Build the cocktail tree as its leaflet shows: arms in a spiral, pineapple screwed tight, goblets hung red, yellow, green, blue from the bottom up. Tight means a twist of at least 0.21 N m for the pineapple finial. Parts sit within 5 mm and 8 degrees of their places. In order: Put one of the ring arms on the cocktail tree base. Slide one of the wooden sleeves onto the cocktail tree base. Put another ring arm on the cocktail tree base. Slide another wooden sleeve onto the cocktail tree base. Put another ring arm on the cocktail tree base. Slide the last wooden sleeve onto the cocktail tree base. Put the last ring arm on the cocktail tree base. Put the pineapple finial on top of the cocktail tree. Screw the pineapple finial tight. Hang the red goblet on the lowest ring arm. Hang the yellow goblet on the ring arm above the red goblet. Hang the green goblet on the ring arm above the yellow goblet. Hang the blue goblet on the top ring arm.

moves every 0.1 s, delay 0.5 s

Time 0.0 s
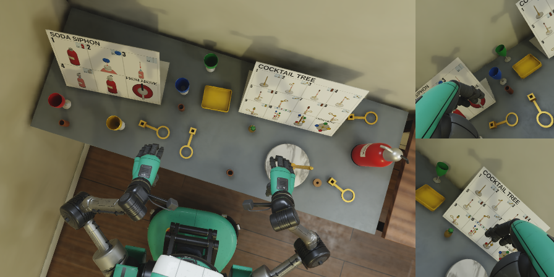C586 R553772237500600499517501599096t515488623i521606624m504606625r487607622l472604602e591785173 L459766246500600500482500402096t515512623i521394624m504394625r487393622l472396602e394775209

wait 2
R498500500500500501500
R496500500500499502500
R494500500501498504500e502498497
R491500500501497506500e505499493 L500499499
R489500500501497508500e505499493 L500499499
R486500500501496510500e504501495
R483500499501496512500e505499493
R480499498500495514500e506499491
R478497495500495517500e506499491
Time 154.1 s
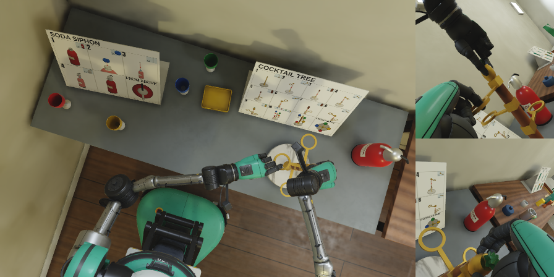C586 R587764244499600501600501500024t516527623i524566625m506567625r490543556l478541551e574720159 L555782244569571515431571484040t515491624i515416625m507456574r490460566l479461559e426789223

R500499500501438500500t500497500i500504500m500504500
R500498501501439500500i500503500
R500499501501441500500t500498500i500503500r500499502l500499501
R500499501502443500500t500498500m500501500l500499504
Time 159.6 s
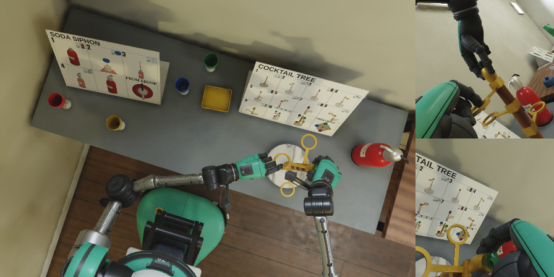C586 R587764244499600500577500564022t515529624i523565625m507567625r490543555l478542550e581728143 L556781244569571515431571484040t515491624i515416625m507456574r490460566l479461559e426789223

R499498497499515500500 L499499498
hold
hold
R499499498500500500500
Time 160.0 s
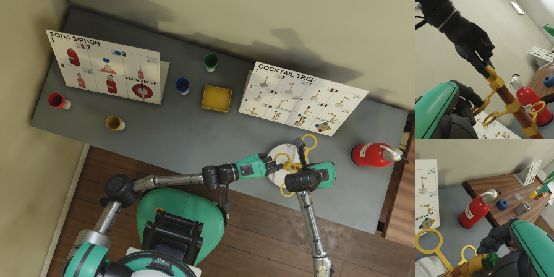C586 R587764244500600500600500493022t515528625i523565625m507567625r490543555l478542550e574721160 L556781245569571515431571484040t515491624i515416625m507456574r490460566l479461559e426789223

hold
hold
hold
R499498497500498501500t503532487i498483495m498483493
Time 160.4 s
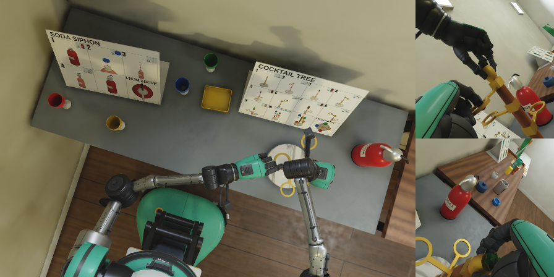C586 R587764244500600500598500480022t515528625i523565625m507567625r490543555l478542550e572721163 L556781244569571515431571484040t515491624i515416625m507456574r490460566l479461559e426789223

R498498497500497501500t501515496i499492498m499492497
Rt500499500i499500500m501500500
Ri499501500m501501500
Rt499499500i499502500m500502500
R498499498500496500500t499499500m500502500
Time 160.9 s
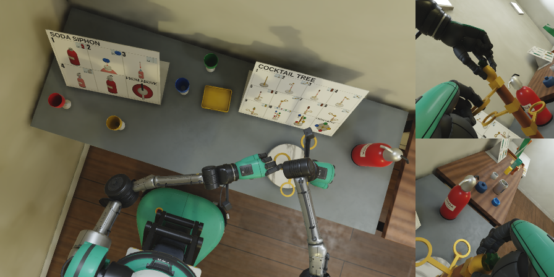C586 R587764244501600500598499480023t516528625i524565625m507567625r490543555l478542550e572721163 L556781244569571515431571484040t515491624i515416625m507456574r490460566l479461559e426789223

R499500498500478500500t499497499i500503499m500503499
R500500498499458501500t499491499i500508499m500508500r500498504l500498504
R500500498499448501500t499493500i500508499m499506500l501497504e520513456
R500500498500446500500t500496500i500506500m499503500r500498507l500499504
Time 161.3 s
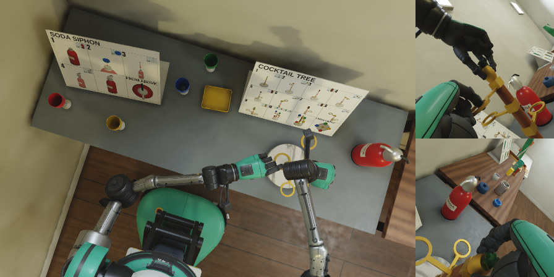C586 R587764243500600500598500482027t516526625i523568626m508569625r490543555l478542550e572721163 L556781244569571515431571484040t515491624i515416625m507456574r490460566l479461559e426789223

R500499499501445500500i500499500m499499500l500500502
R500500500501445500500r500500503l500500502
R500500501500445500500r500500502
R500500500500446500500r500500502l501500502e504512485
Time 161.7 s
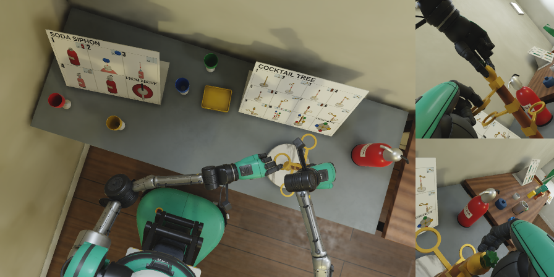C586 R587764243500600499596501529041t515519624i523575625m507575625r490542558l478540553e578724151 L555781244569571515431571484040t515491624i515415625m507456574r490460566l479461559e426789223

R501500500501446501500r500500502
R501500500501446501500r500500502l500500502
R500500501500445501500l500500502
R499500501500445501500t500502500i500498500m500497500r500499501l500499502 L500500500
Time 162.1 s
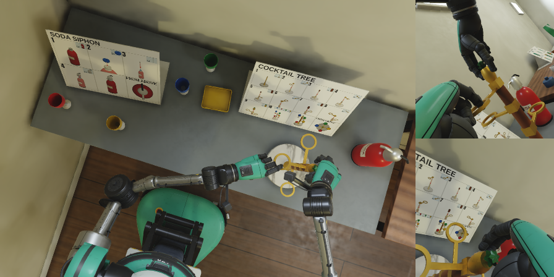C586 R586764243501600498547501588040t515519624i523575625m506575625r490541563l478540556e583732138 L555781244569571515431571484040t515491624i515415625m507456574r490460566l479461559e426789223

R499500501500446501500t500503500i500499500m500499500e491493539
R499500500500449501500t501515497i500494499m500493498r500500498l501500499
R498498500501467501500t500503500i500497500m500498500r500500501l501500500
R498500500500487501500t501511498i500494500m500494499r500500499l501500499
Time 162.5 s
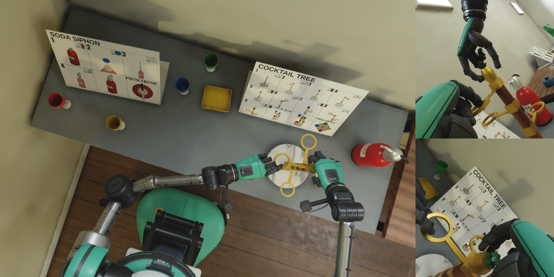C586 R587764243501600499472502596040t515519624i523574625m506575625r490541565l478540558e583734140 L555781244569571516431571485040t515491624i515415625m507456574r490460566l479461559e426789223

Rt501521494i499490498m499490497r500500497l500500498
Rt502524492i499489497m499489496r500500497
R499500501500500500500t499495501i501501501m500502501r500500501l500500502
R499500503500501500500t500502500i500501501m500498500l500500502
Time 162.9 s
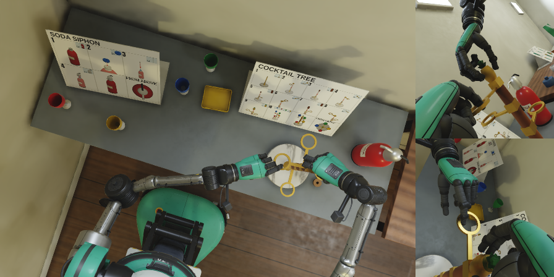C586 R586764243500600500419500559028t516526623i523570625m506569624r490540565l479539558e579732155 L556781244569571515431571484040t515491624i515415625m507456574r490460566l479461559e426789223

R500500504500502500500t501516496i499495499m500492498r500501500l501500500 L499499500
Rt502531488i498486495m500485494r500500497l500500497 L499499499
R501500502500501500500t502534486i498485495m500485494l501500497
R500500502t502534486i498485495m499484494r500500497l501500498
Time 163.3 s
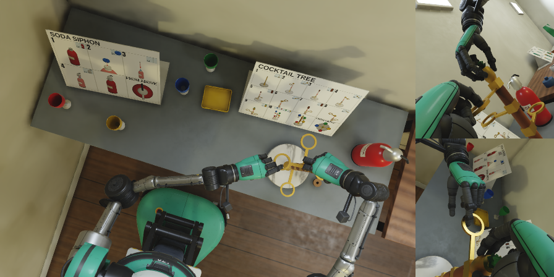C586 R586764242500600500418500557023t516529623i523565624m506568624r490540563l479539557e579732156 L556781244569571516431571485040t515491624i515415625m507456574r490460566l479461559e426789223

Ri498485495r500500497l501501498
Rl500500498
Rr500500497l500500498
Rl500500498
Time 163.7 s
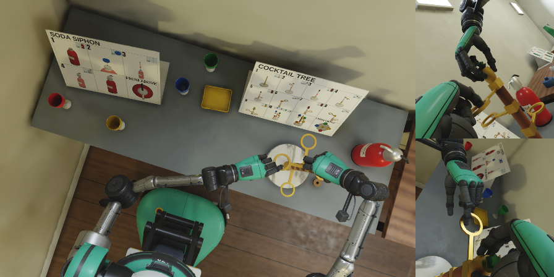C586 R587764243500600500419500559021t517529624i523564624m506567624r490540563l479539556e579732156 L555781243569571516431571485040t515491624i515415625m507456574r490460566l479461559e426789223

hold
Rt501533485r500501498l500501498
hold
hold
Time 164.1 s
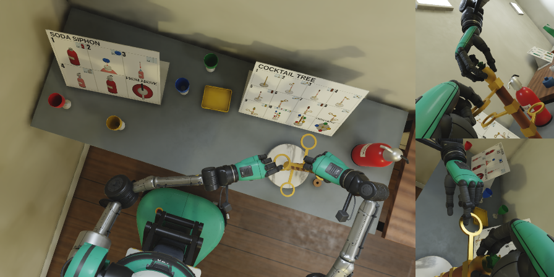C586 R586764243500600500419500559021t518529624i523563624m505566625r490540559l479540554e579732156 L555781243569571516431571485040t515491624i515415625m507456574r490460566l479461559e426789223

Rt500533486r499501499l500501499 L500500502
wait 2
Rr500502499
hold
R500500501500500500500
hold
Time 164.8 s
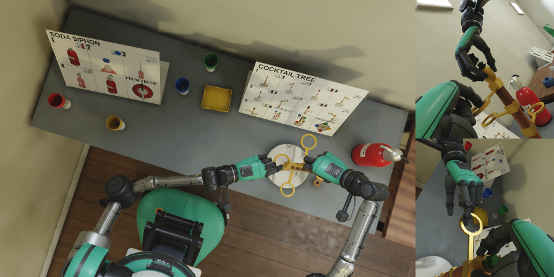C586 R587764243500600500419500559021t518529624i523563624m505566625r490542556l478541551e579732156 L555781244569571516431571485040t515491624i515415625m507456574r490460566l479461559e426789223

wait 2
R500500502500499500500t499521493i499492498m501490496
R500500503500498500500t500504499i500499499m500498499
Rt500499500i500501500m500501500
Rt499499500i500501500m499502500
R501501502t499499500i500502500m500502500
R502501503t499499499i500503500m500503500
Rt498494499i500507500m500505500r500498502l500499501
